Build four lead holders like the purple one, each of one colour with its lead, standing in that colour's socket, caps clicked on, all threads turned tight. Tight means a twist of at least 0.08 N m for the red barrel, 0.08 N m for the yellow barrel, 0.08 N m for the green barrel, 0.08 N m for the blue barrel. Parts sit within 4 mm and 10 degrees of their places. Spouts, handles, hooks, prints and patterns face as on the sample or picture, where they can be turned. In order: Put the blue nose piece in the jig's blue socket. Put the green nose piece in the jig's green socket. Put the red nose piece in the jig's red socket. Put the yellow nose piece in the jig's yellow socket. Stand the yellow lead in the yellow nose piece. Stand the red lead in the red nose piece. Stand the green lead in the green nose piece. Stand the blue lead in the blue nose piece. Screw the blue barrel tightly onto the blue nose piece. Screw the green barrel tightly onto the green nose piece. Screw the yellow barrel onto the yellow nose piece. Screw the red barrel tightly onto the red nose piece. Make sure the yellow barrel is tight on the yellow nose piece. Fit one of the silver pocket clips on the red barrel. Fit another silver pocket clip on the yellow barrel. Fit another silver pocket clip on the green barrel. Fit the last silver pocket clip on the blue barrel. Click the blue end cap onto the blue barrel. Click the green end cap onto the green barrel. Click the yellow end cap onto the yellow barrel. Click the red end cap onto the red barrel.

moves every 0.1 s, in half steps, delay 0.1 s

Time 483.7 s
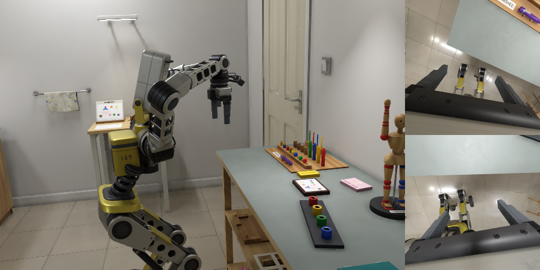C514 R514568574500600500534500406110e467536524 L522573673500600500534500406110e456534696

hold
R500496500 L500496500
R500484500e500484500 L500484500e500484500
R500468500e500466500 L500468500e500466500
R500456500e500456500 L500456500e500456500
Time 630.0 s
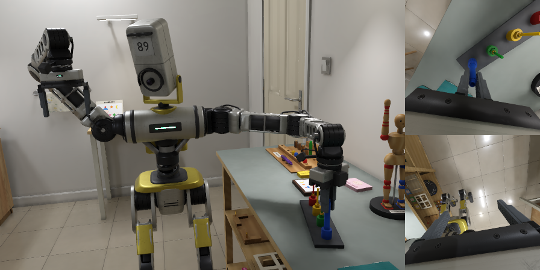C514 R396543501500600500401500487110e358510558 L583615472500600500588500547015e582569543

L500500500500610500500
L500500500500612500500
L500500500498612501500
L499500498501612502500
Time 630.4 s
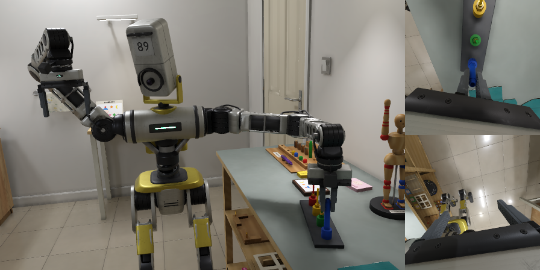C514 R396543501500600500401500487110e358510558 L583615472501600500594500466015e582569543

L499500498500612500500e502492499
L499500498500612500500
L501500502500612500500
L500500500500612500500
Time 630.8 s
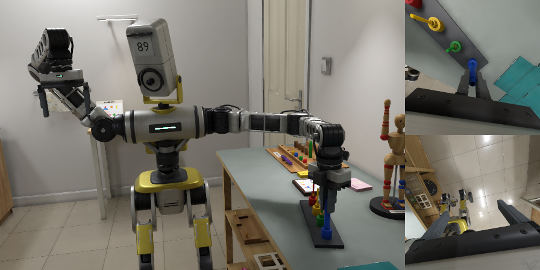C514 R396543501500600500401500487110e358510558 L583615471500600500538500408014e582568543

L500500500500612500500
L500500500500612500500
L502500499500608500500
L500500500500596500500
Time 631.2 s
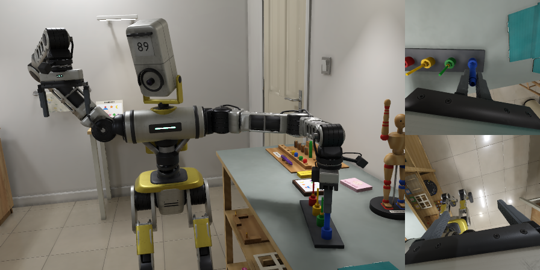C514 R396543501500600500401500487110e358510558 L583615472500600500458500409016e582568543

L500500500500560500500
hold
hold
hold
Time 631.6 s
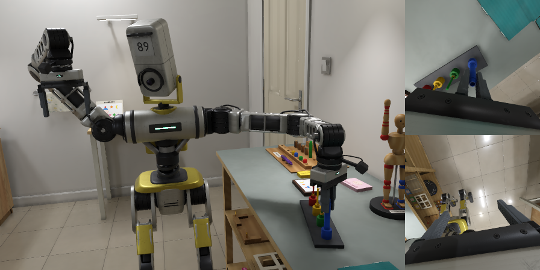C514 R396543501500600500401500487110e358510558 L583615472500600500422500437015e582569543

L499500498500502500511
hold
L500500500
hold
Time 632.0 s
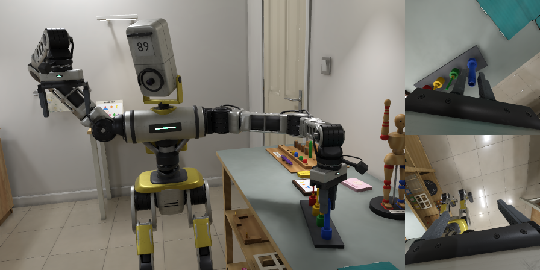C514 R396543501500600500401500487110e358510558 L583615471500600500422500438026e582569543

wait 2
L500480500
L500460500
L500450500
L500452500500496500500
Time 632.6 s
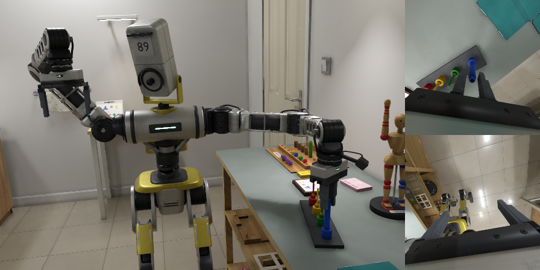C514 R396543501500600500401500487110e358510558 L583611471500600500422500438026e582567543

L500462503500484500500
L502474512500466500500
L510482538501442502500
L516486567500424500500
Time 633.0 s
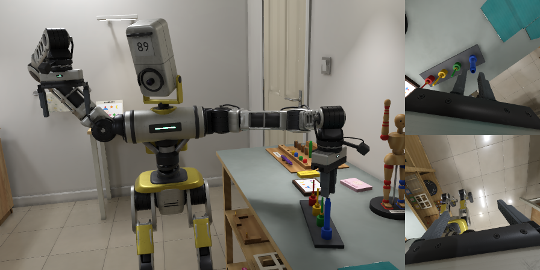C514 R396543501500600500401500487110e358510558 L583603473500600500430500428026e582565543

L522492593500416500500
L526500608500414500500
L527504615501408502500
L527506618501400502500
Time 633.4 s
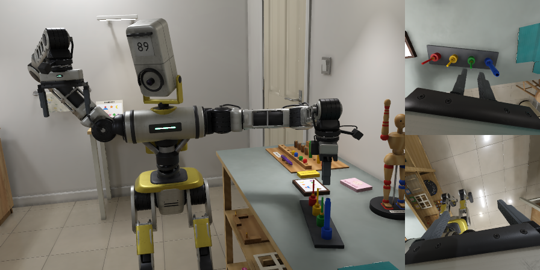C514 R396543501500600500401500487110e358510558 L587601491500600499483499401026e588566561

L525506616501398502500
L527506615501398502500
L527506615501396502500e486506609
L527506615502396499500e478510606
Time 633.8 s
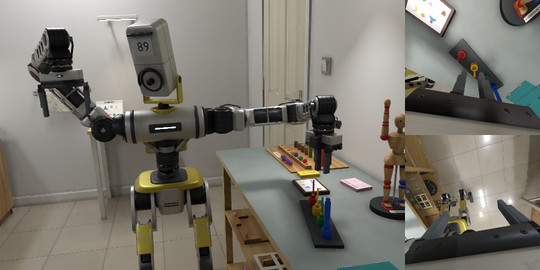C514 R396543501500600500401500487110e358510558 L593602516500600500555500416026e589566586

L527506615502398499500e467504605
L527506615501398502500e454476605
L527506615501398502500e444452603
L527504615502398499500e438462595
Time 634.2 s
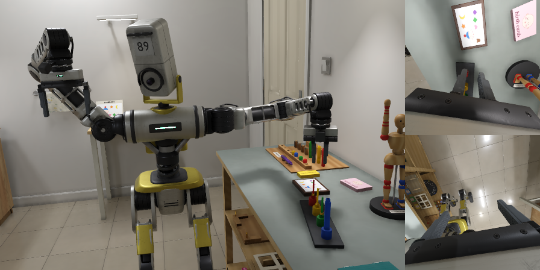C514 R396543501500600500401500487110e358510558 L599603541500600500598500479026e582566609

L527502615500398500500e436482583
L527504615500398500500e437494572
L527506615500398500500e439494561
L527506615500398500500e441492551
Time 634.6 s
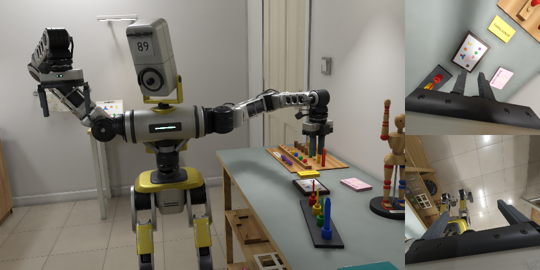C514 R396543501500600500401500487110e358510558 L605604567500600500585500553026e568560628

L528506616503398500500e448492540
L527506615503398500500e451498535
L527506615502400499500e456496528
L527506615500400500500e469532523
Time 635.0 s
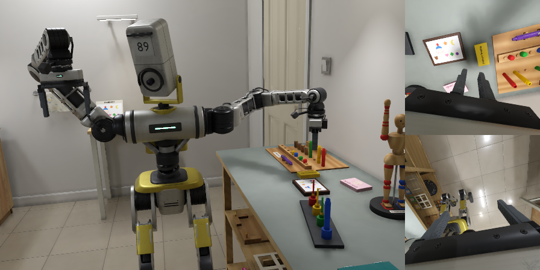C514 R396543501500600500401500487110e358510558 L611605592500600500523500597026e556559638

Re498500501 L527504615500398500500e486580514
L529506614502398499500e497586503
L527506615502398499500e499554498
L526506613503400500500e505520496
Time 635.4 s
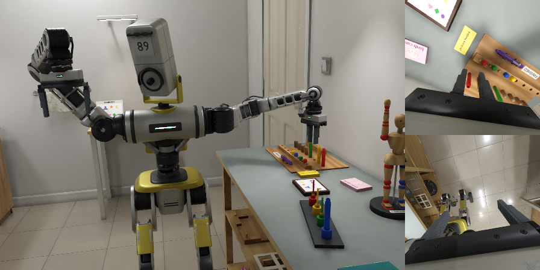C514 R396543501500600500401500487110e358510558 L617607617500600500449500586026e552571641

L527506615501406502500e511500494
L529506611502414499500
L527508602502418499500
L523510585502426499500
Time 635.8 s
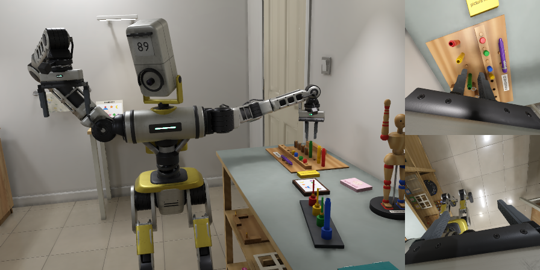C514 R396543501500600500401500487110e358510558 L622608642499600499405500532026e553573640

L516512554503444500500
L510510525502464499500
L506506508502484499500
L501502502502496499500
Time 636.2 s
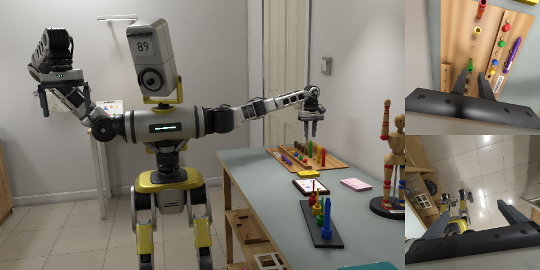C514 R396543501500600500401500487110e358510558 L626611655499600499401499488026e558570637

hold
hold
hold
L506516498
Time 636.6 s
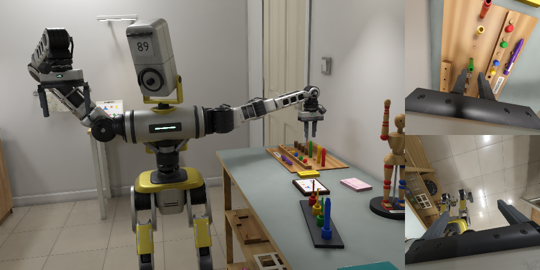C514 R396543501500600500401500487110e358510558 L626611655500600500401500486026e557571637

L509536498
L506548498
L502550499
L500542500
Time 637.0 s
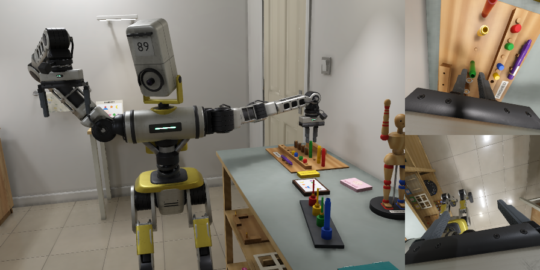C514 R396543501500600500401500487110e358510558 L627619655500600500401500487026e558574637

L500530500
L500514500
L500504500
hold
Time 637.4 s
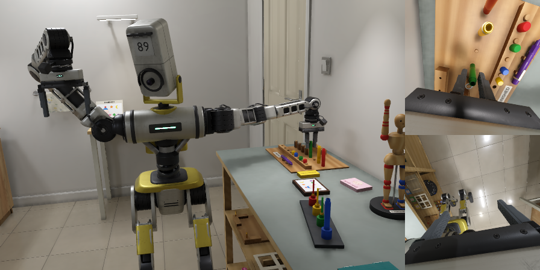C514 R396543501500600500401500487110e358510558 L627624655500600500401500487026e558577637

L500500500500500500483
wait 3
L500500500500500500493
hold
hold
L500478497
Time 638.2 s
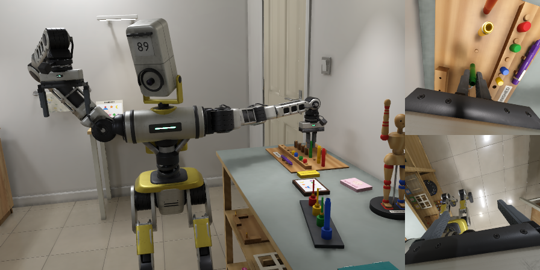C514 R396543501500600500401500487110e358510558 L627624655500600500401500487015e558577637

L501454492500502500500e503484500
L500430472500504500500e501478502
L499416452500506500500
L496410439
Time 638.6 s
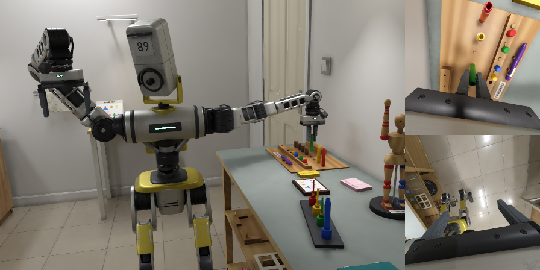C514 R396543501500600500401500487110e358510558 L627613650500600500401500489015e558574637

L497410433500504500500
L499412429e506446495
L499414429498502501500e504428492
L497414427498502501500e504418486
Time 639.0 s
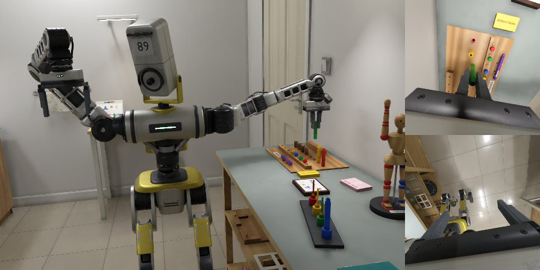C514 R396543501500600500401500487110e358510558 L627593636500600501400500491015e558565637

L498414424498504501500e508422478
L496416423e507428474
L495420421500502500500e511440470
L491424420500504500500e507438468
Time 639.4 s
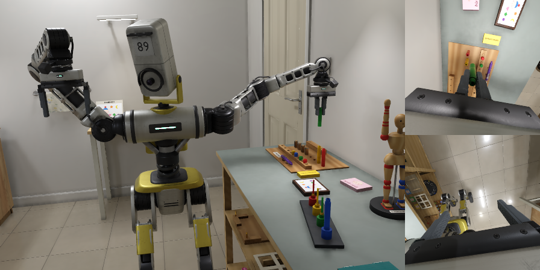C514 R396543501500600500401500487110e358510558 L626575619500600501400500493015e559548632

L488428416e505442465
L483430413499504498500
L478438410
L472446406498504501500
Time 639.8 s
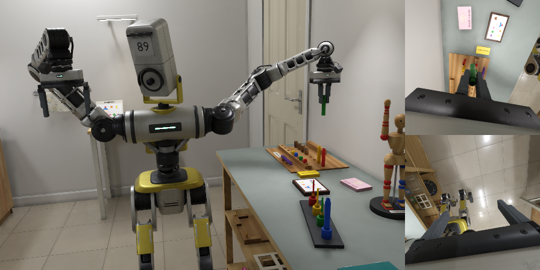C514 R396543501500600500401500487110e358510558 L622559601501600501400501496015e561535625

L467456403498506501500
L460470401498506501500
L453482402500504500500
L447494401500504500500
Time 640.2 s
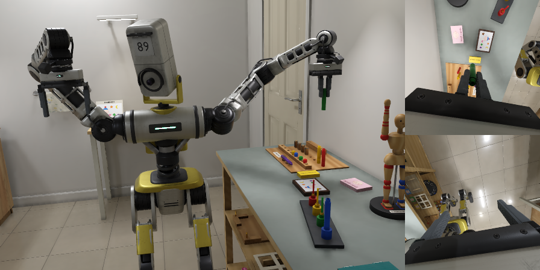C514 R396543501500600500401500487110e358510558 L614551579500600501400500500015e562528618

L447504401498504501500
L452516400498504501500
L456524399497504500500
L460530398497504500500e522494461
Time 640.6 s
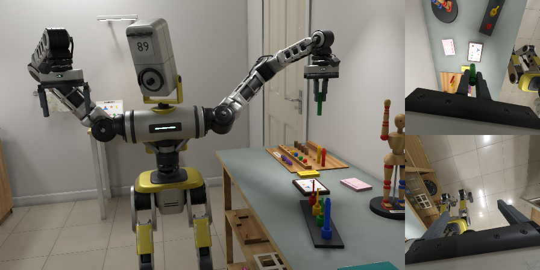C514 R396543501500600500401500487110e358510558 L603552558500600501400500503015e563524612

L463534398497504500500
L468540397498504501500
L472544399498504501500
L474548399497504500500
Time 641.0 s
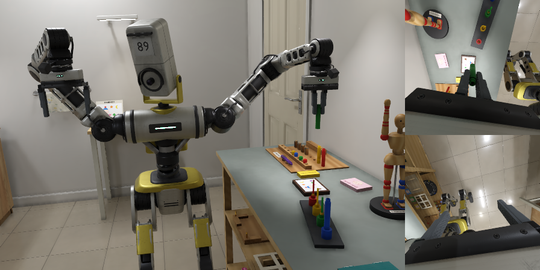C514 R396543501500600500401500487110e358510558 L595560536499600501400499506015e568522602

L478552401499504498500
L481554402
L483556403497502500500
L483560403497504500500
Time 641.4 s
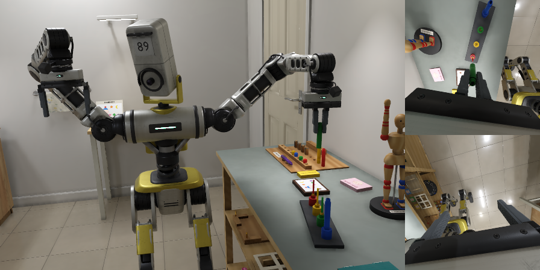C514 R396543501500600500401500487110e358510558 L590571514500600501400500508015e572520586

L484562405
L485562409497502500500
L487562418497504500500
L490554438
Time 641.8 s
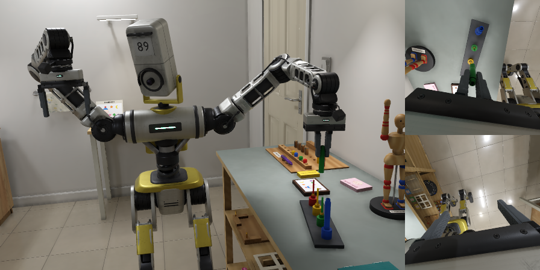C514 R396543501500600500401500487110e358510558 L586585495499600501401499510015e572521567

L495542460497504497500e502516462
L501526479
L501516492
hold
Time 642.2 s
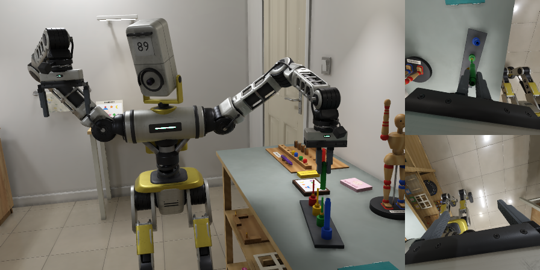C514 R396543501500600500401500487110e358510558 L585593487500600500401500513015e572524557

hold
hold
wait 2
L502520506
L503538510
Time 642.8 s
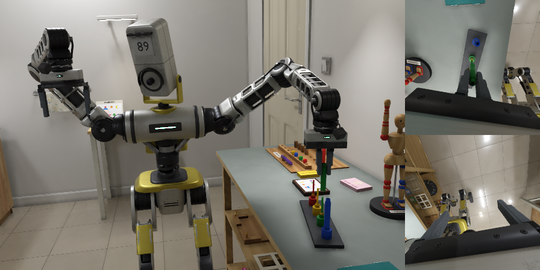C514 R396543501500600500401500487110e358510558 L585594487500600500401500513015e573524557

L505542509501498502500
L504536505
L501540502500500500500
L500544500
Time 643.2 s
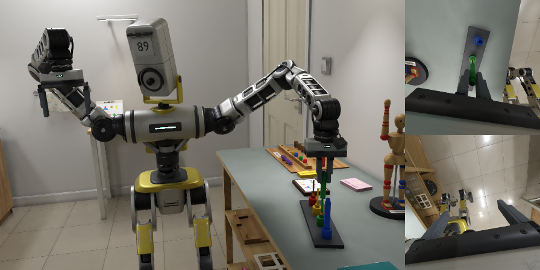C514 R396543501500600500401500487110e358510558 L585602489500600501401500512015e574526557

L500544500
L500542500
L500532500
L500522500
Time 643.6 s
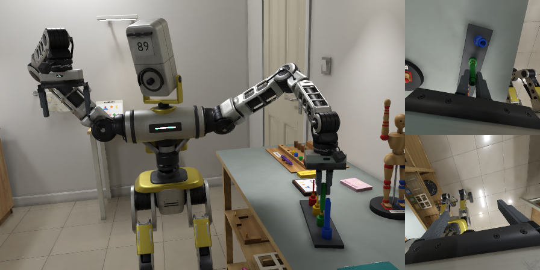C514 R396543501500600500401500487110e358510558 L585611489500600501401500512015e575529554

hold
L500504500
hold
hold
L500502500500526500500
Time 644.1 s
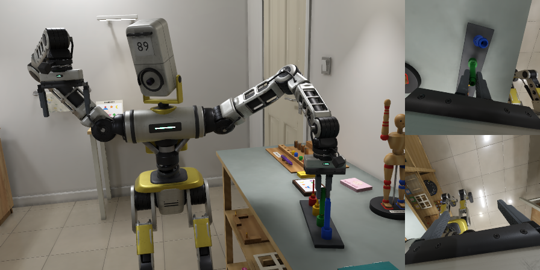C514 R396543501500600500401500487110e358510558 L585614489500600500401500512015e576530554

L500502500500556500500
L500502500500584500500
L500502500500602500500e519528510
L502502499500610500500
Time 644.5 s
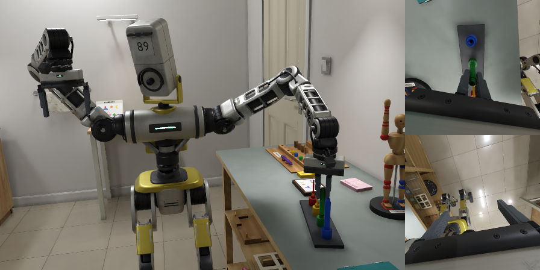C514 R396543501500600500401500487110e358510558 L585614489500600500412500547015e577532555

L502502499500612500500
L502502499500612500500
L502502499500612500500
L503502500498614501500
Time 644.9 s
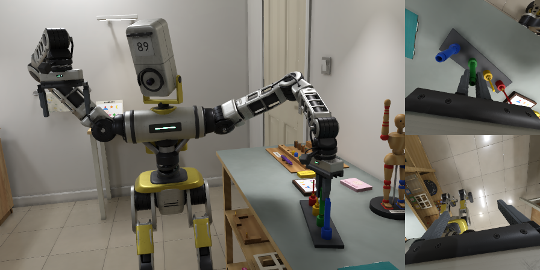C514 R396543501500600500401500487110e358510558 L585614489500600501475499597015e580537557

L503502500498614501500
L502502499500612500500e511522507
L502502499500612500500
L502502499500612500500
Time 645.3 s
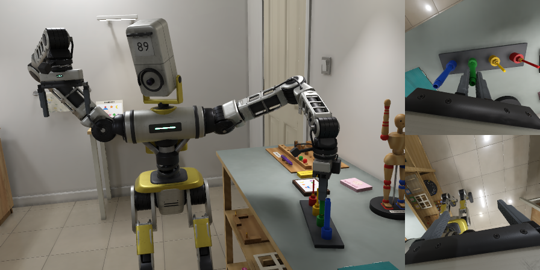C514 R396543501500600500401500487110e358510558 L585614489500600501555500584015e582541558

L502502499498612501500
L502502499498612501500
L502502499497612500500
L502502499497612500500
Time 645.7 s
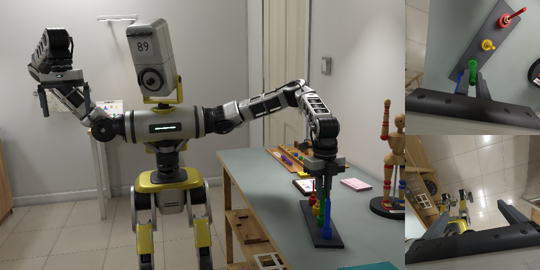C514 R396543501500600500401500487110e358510558 L585614489499600501599501516015e583543558

L502502499500612500500e507516505
L502502499500614500500
L502502499498612501500
L502502499498612501500
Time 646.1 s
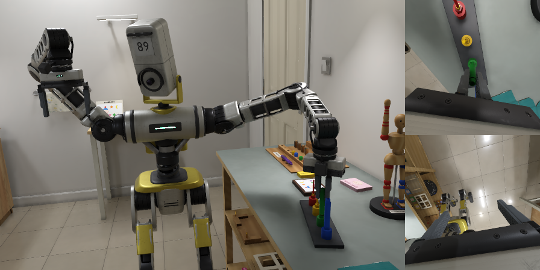C514 R396543501500600500401500487110e358510558 L585614489500600501578501437015e585546559

L502502499500612500500
L500502500500612500500
L500502500498610501500e504512502
L502502499498610501500
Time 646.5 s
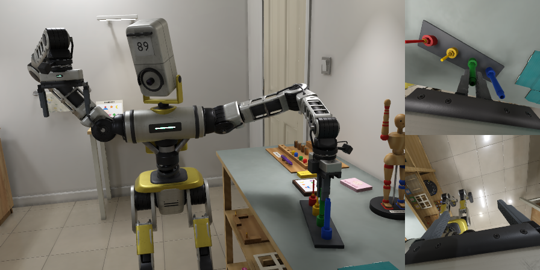C514 R396543501500600500401500487110e358510558 L585614489500600501505501400015e585547559

L502502499500612500500
L500502500500612500500
L500502500500608500500
L502502499500592500500e503510500
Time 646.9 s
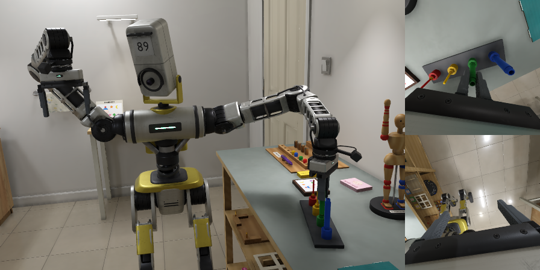C514 R396543501500600500401500487110e358510558 L585614489500600501430500429015e585548560

L502502499500570500511
L502502499500540500500
L500502500
hold
